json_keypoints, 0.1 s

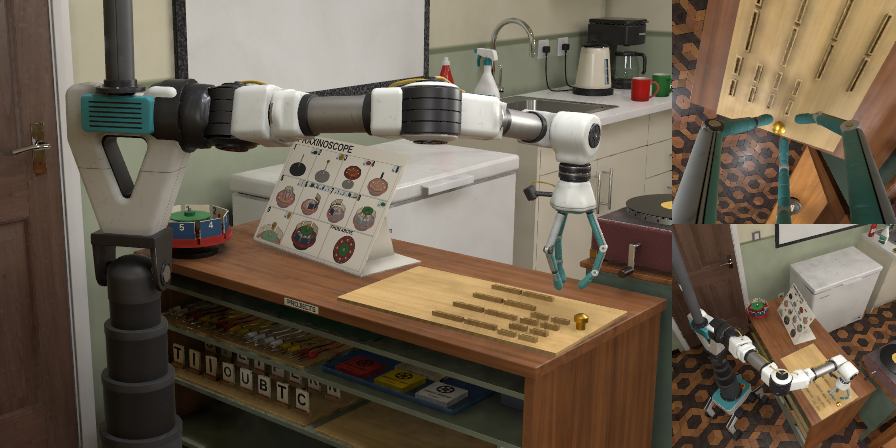R 225 -813 918, 0 1 -100, 81 -58 0, 38, tips 0 -26 199, 22 13 199, -22 13 199. Base. Camera -1814 -867 1543, 94 24 -25, 24 -97 0
{"arm": {"points": [224.2, -814.6, 1037.8, 200.8, -796.4, 918.0, 248.2, -830.3, 917.7], "thumb": [0.0, -25.7, 199.4], "index": [22.2, 12.7, 199.1], "middle": [-22.0, 12.6, 199.3]}, "base": [0.0, 0.0, 0.000]}

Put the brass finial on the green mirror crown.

{"arm": {"points": [211.1, -842.7, 1016.0, 188.7, -824.6, 896.0, 234.2, -860.5, 896.1], "thumb": [0.0, -25.8, 199.4], "index": [22.4, 12.7, 199.0], "middle": [-22.0, 12.7, 199.3]}, "base": [0.1, 0.0, 0.000]}
